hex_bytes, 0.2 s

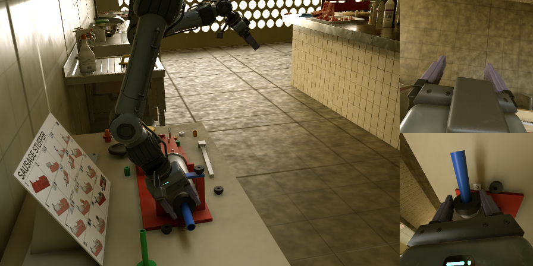R -62 569 924, 41 89 19, -88 45 -18, 61. L 218 296 1793, 62 77 18, 17 10 -98, 94. Base. Camera 643, -1 37 93, 100 4 0

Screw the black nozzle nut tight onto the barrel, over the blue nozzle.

7FA7FB80D5227F385B84C800800800800800800000800800800
